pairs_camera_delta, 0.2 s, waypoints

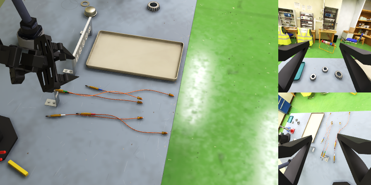R -185 -68 1279, 59 9 81, 22 94 -27, 55. L -5 -646 1815, 96 22 -18, -28 67 -69, 66. Camera 1169, 2 -68 -74

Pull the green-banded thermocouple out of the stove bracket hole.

R: position x=-7 y=+12 z=+22 rotation rx=+6.0 ry=-11.6 rz=+4.1 | L: position x=+0 y=+0 z=+0
